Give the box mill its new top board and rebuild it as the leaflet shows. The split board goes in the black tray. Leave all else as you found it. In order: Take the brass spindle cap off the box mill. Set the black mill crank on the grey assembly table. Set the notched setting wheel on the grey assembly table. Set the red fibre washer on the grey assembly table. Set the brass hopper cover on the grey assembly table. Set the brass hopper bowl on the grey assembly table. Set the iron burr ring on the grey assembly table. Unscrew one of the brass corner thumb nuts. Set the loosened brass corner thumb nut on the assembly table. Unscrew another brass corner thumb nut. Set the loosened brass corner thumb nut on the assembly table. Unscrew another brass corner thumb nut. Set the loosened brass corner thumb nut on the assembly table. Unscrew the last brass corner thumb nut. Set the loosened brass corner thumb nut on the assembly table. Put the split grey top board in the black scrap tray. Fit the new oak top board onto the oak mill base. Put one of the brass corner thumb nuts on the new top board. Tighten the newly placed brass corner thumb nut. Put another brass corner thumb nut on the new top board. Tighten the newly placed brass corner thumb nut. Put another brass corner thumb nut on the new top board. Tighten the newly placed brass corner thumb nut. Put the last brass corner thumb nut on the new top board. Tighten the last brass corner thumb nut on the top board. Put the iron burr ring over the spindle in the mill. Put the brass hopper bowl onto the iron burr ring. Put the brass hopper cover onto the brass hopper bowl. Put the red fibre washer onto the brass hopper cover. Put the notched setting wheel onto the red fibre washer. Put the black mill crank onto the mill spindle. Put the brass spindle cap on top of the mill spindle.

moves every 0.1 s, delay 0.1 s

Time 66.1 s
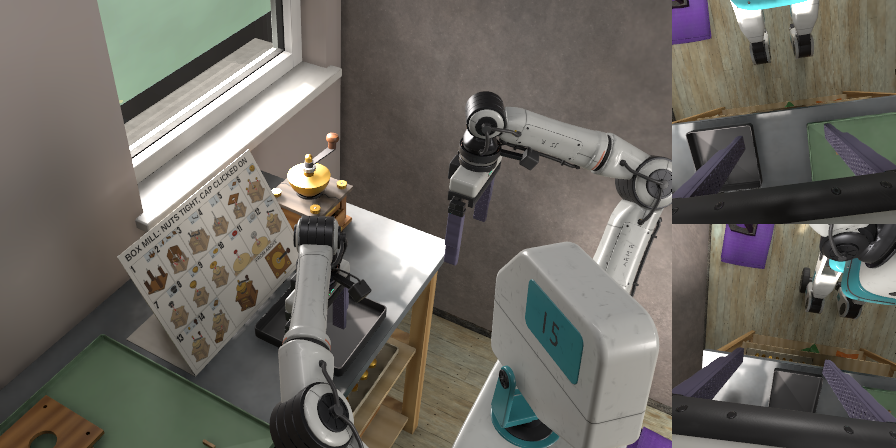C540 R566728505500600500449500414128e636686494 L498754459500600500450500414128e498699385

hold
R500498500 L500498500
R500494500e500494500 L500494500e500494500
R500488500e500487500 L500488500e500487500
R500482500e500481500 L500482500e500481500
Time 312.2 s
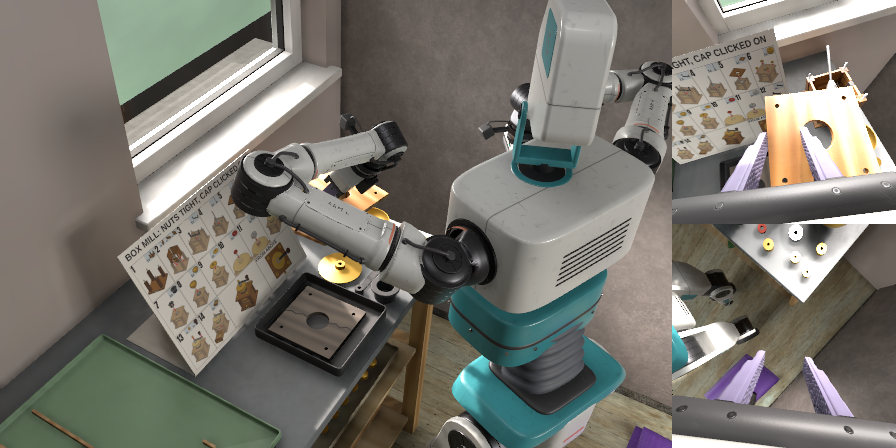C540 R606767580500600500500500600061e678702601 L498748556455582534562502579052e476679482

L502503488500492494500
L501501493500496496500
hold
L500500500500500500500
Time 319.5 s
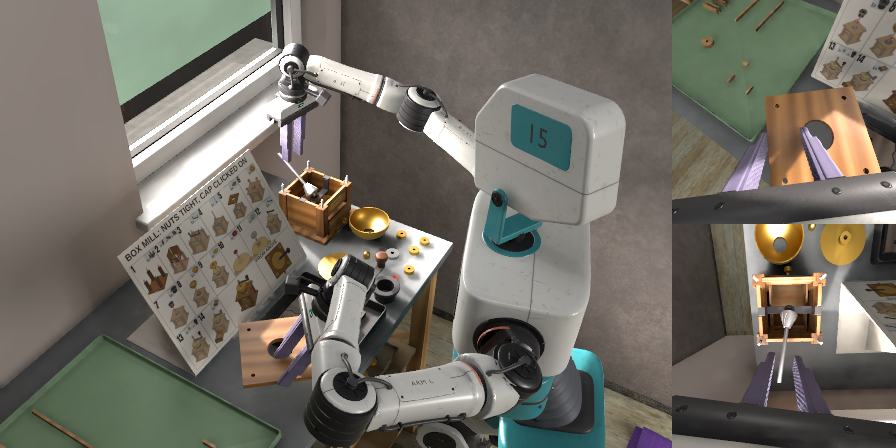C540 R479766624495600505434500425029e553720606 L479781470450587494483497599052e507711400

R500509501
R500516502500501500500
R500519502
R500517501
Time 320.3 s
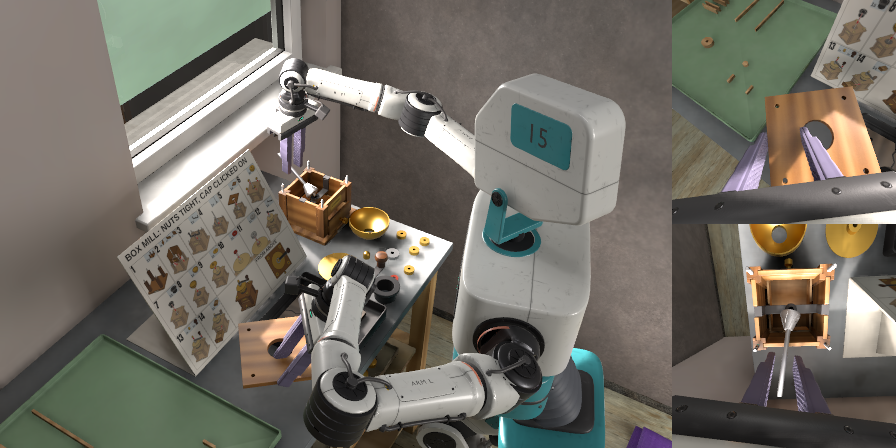C540 R478776625495600505433500426029e554725608 L479781470451587494483497599052e507711400

R500507500
R500502500
hold
R500500500500500500470
hold
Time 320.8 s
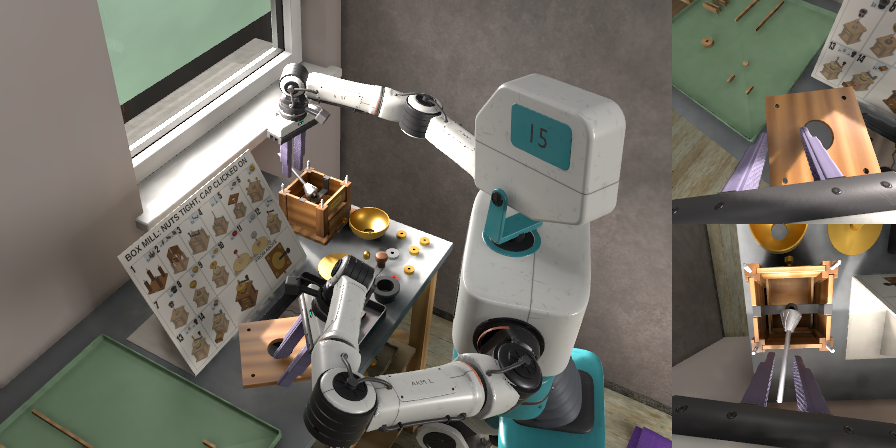C540 R478779626495600505433500426029e554726609 L479781470451587494483497599052e507711400

hold
hold
hold
hold
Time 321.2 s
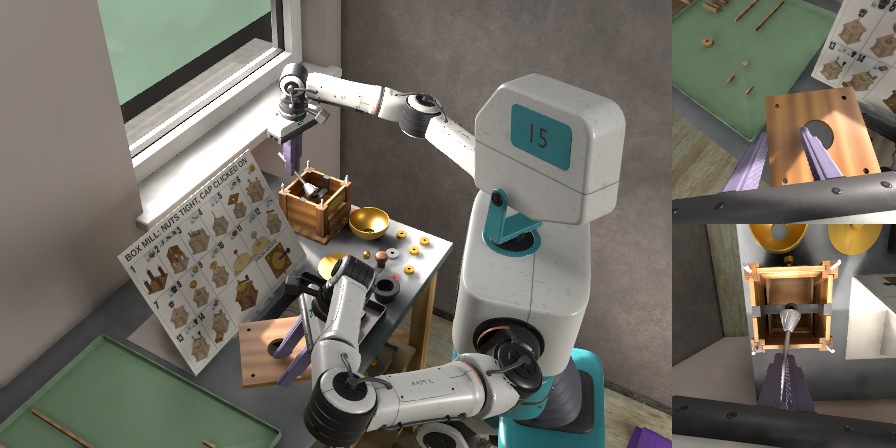C540 R478779626495600505433500426007e554726609 L479781470451587494483497599052e507711400

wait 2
R500494500
R500489500501500501500
R500488499503500503500
R502490498505499505500
R503490496507498509500
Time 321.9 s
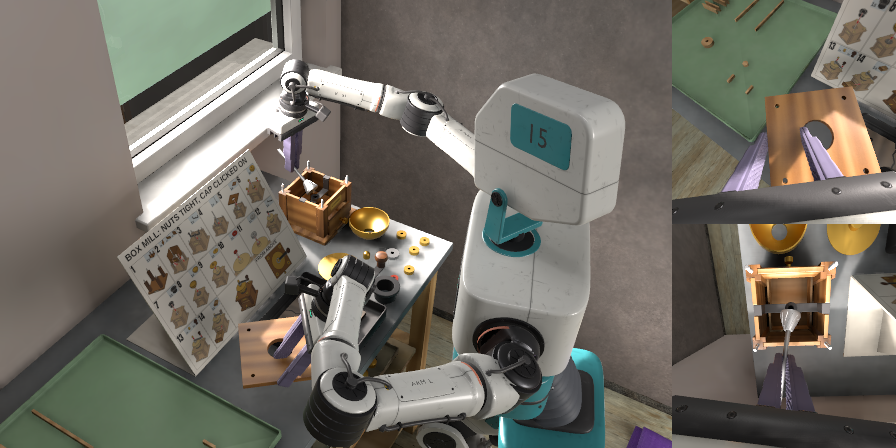C540 R478776626494600506433500426007e555725609 L479781470451587494483497599052e507711400

R503489494509497512500
R504489493509496513500 L501499500
R504491492509495512500
R505492492509494512500
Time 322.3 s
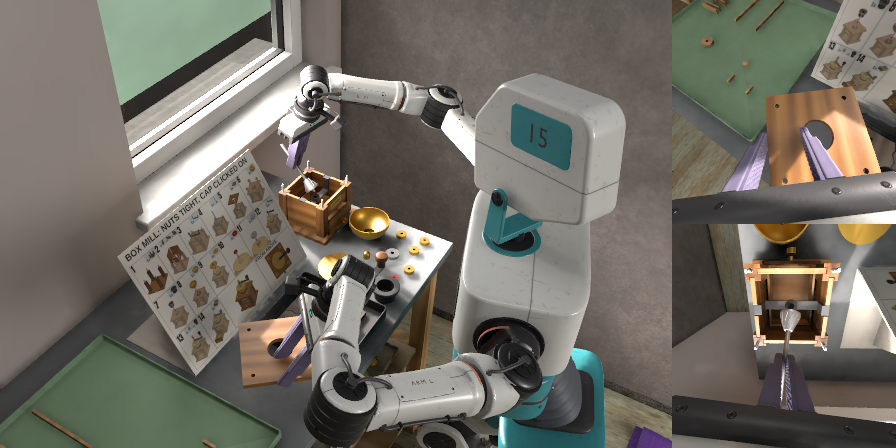C540 R479771623476595520436500423007e568725618 L480781470451587494483497599052e507711400

R505492492509493513500
R506492492509493513500
R507493492509493513500
R507494492508493512500
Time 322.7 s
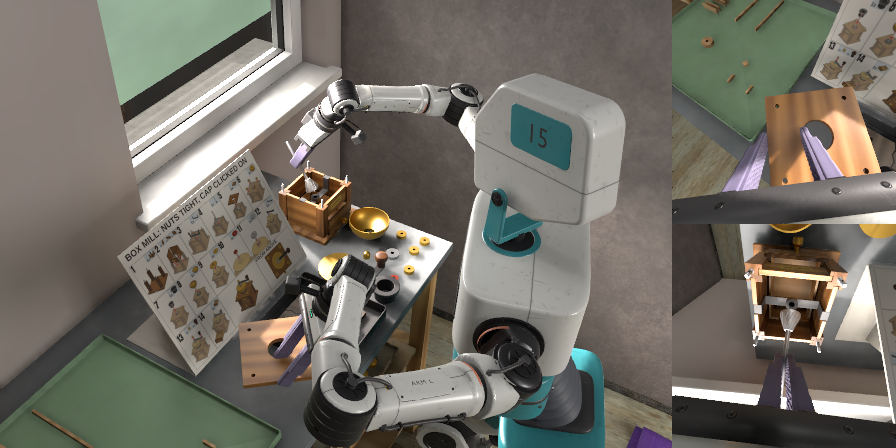C540 R482768620456585530444500417007e581728623 L480781470451587494483497599052e507711400

R507495492507493512500
R507495492506493513500
R508496493506492513500
R508497494506492512500
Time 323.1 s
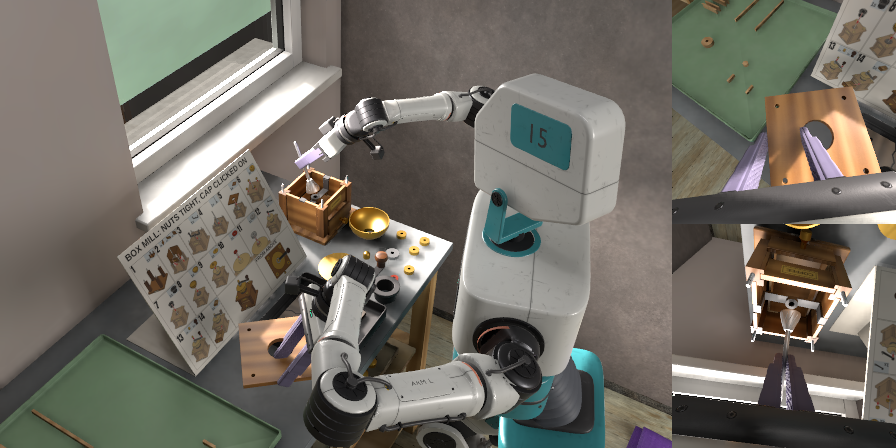C540 R484765617437570533453499412007e594732626 L480781470451587494483497599052e507711400

R508497494506492512500
R509497494505492513500
R509498495504493512500
R507499497503494509500
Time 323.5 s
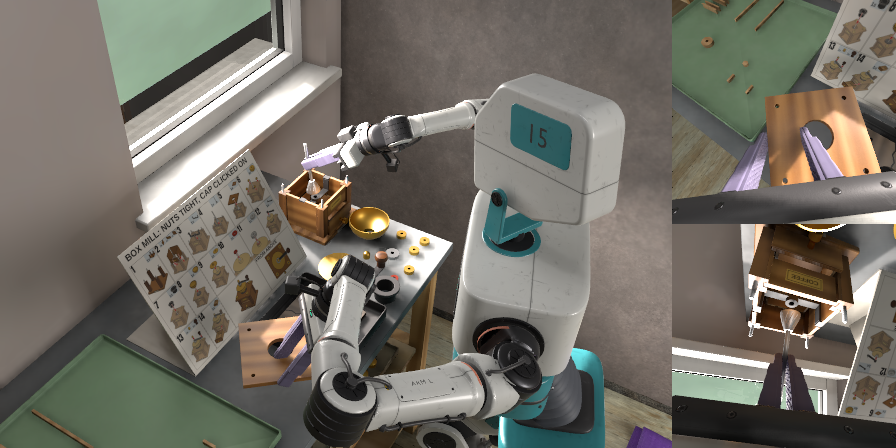C540 R487764614423556531463500407007e609736627 L480781470451587494483497599052e507711400

R505499497503495507500
hold
hold
R500500500
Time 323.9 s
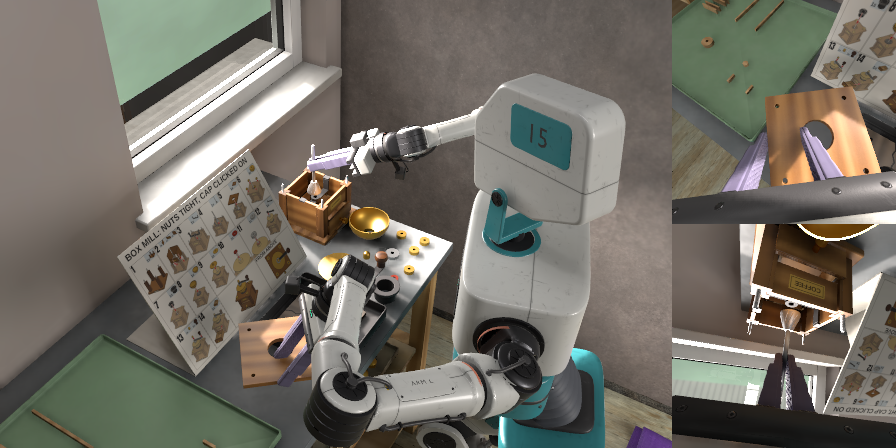C540 R490764613414543526471500404007e617737625 L480781470451587494483497599052e507711400

hold
hold
R501502500
R502504500500500501500
R502505500
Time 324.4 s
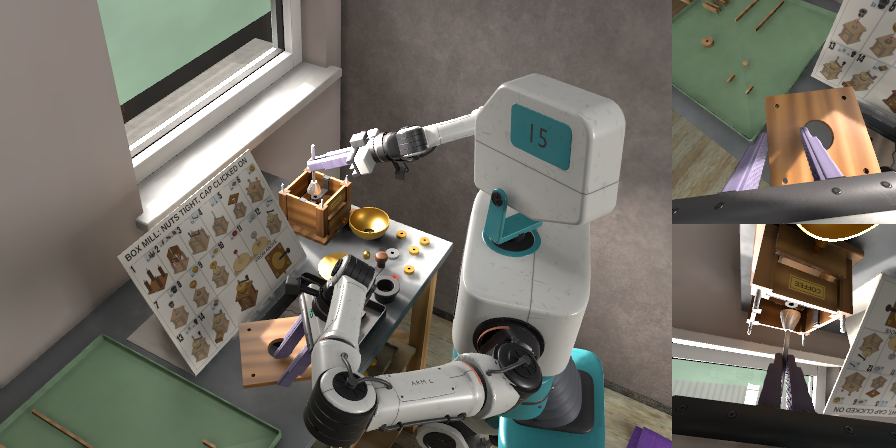C540 R490764613414544526471500404007e617737625 L480781470451587494483497599052e507711400

R501505500
R500505500
R500505500
hold
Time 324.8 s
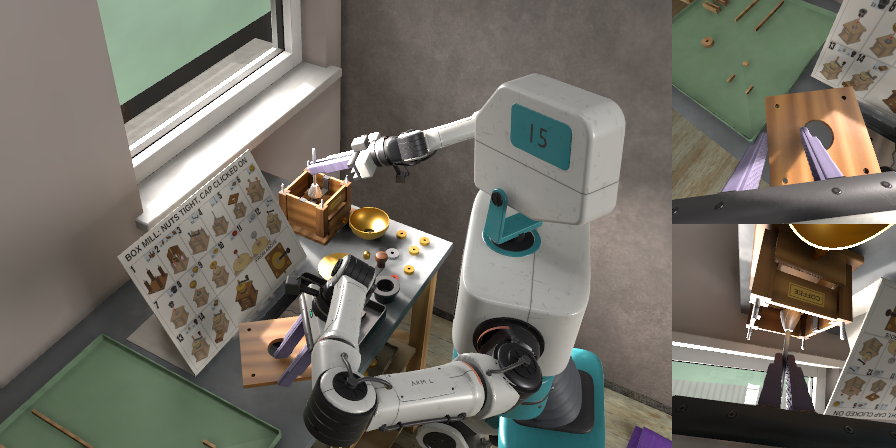C540 R491767613414543526471499404007e618737625 L480781470451587494483497599052e507711400

hold
hold
R500501500
R500502500
R500502500
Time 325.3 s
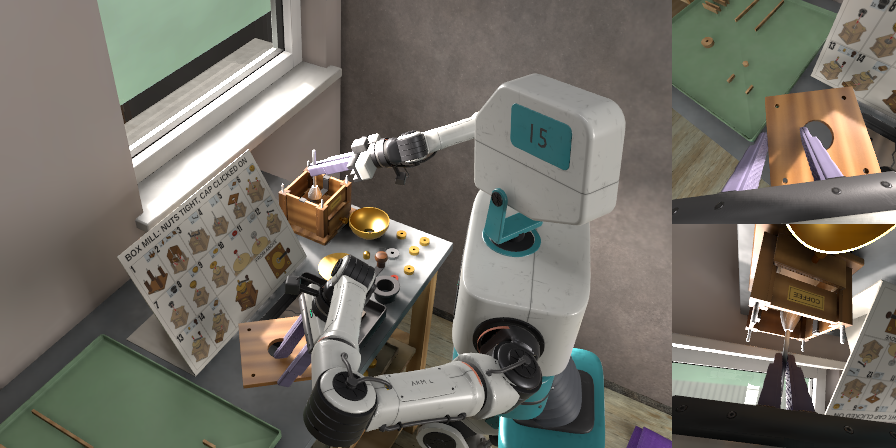C540 R491768613414543526471499404007e618737625 L480781470451587494483497599052e507711400

R500502500
hold
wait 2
R500502500500500500529
hold
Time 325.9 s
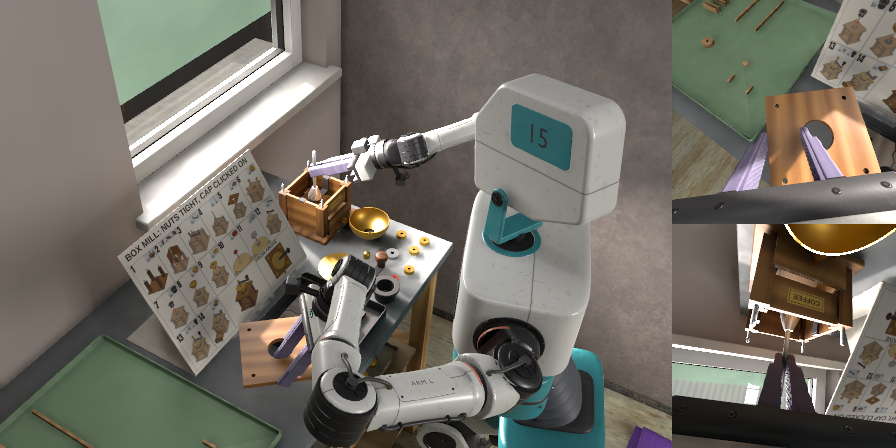C540 R491768613413543526471500404007e618737625 L480781470450587494483497599052e507711400

hold
hold
R500499500
hold
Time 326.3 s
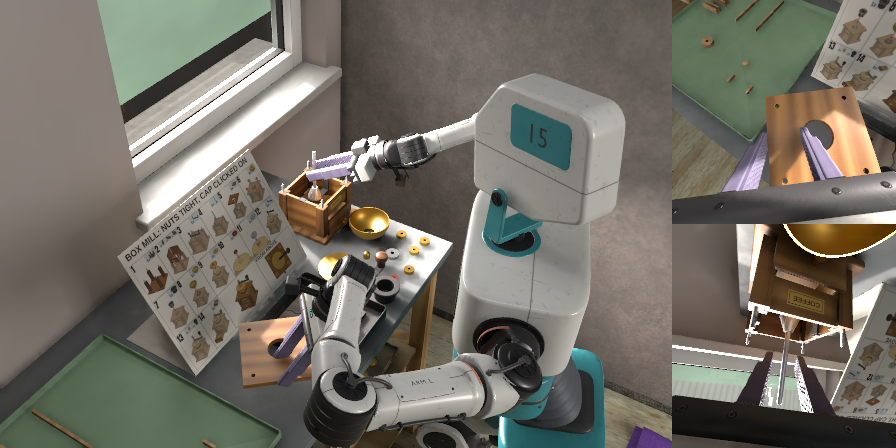C540 R491769613414543526471499404036e618737625 L480781470451587494483497599052e507711400

hold
hold
R509495497
R518491495
R522488494
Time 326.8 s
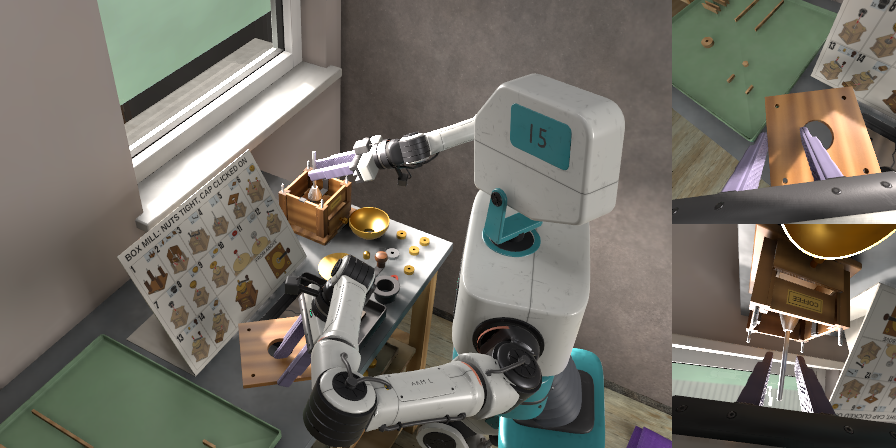C540 R493767612413543526471500404036e619737625 L479781470451587494483497599052e507711400

R521489494
R519490494
R516491495
R510495497
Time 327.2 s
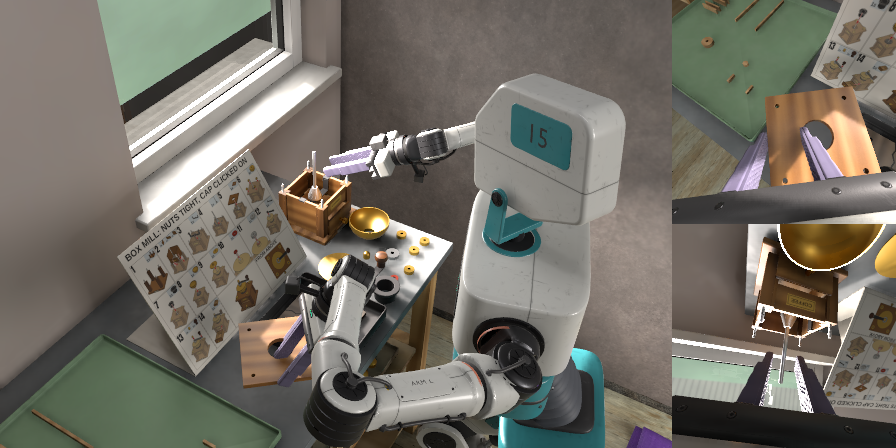C540 R502763609413543526471499404036e628737622 L480781470451587494483497599052e507711400

hold
hold
hold
R500498500 L500498500
R500493500e498497501 L500493500e500493500
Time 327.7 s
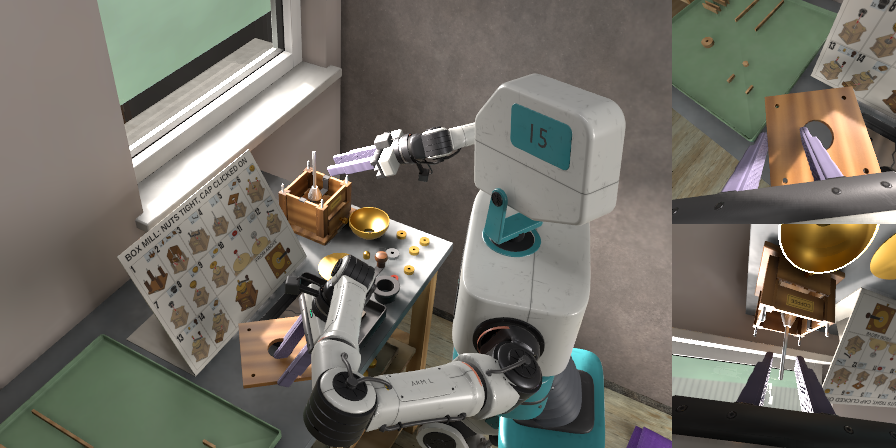C540 R504762609413543526471499404036e631737622 L480781470451587494483497599052e507711400

R500486500e498489501 L500485500e500485500
R500480500e499480500 L500479500e500479500
R500476500e499477500 L500475500e501477500
R500473500e499478501 L500473500e501477500
